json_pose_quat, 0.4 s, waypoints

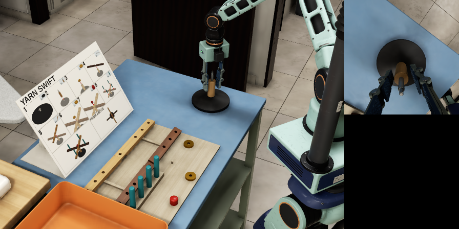R 554 81 87, -1 0 -100, -8 -100 0, 42. Base. Camera -788 954 1191, 70 -36 -62, -46 -89 1
{"arm": {"position": [0.554, 0.081, 0.087], "rotation": [0.001, 0.999, -0.042, -0.003], "gripper": 0.042}, "base": [0.000, 0.000, 0.000]}

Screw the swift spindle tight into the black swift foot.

{"arm": {"position": [0.554, 0.081, 0.086], "gripper": 0.000}}
